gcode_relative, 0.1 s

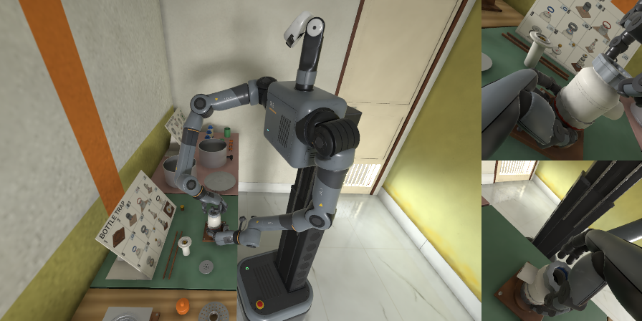R 368 -79 155, -1 0 -100, -99 13 1, 64, tips 17 7 123, 27 86 125, 6 87 125, -13 40 67. L 366 -67 42, 16 -91 -37, -97 -22 12, 35, tips 16 -12 124, 27 -82 125, 6 -45 64, -14 -43 57. Base. Camera 501 663 930, -28 -79 -54, -95 30 4

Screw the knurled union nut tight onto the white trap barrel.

T1 G91 G1 X0.4 Y0.0 Z0.2 A0.6 B-0.1 C7.9 S64.0
T2 G91 G1 X0.0 Y0.0 Z0.0 A0.0 B0.0 C0.0 S19.5
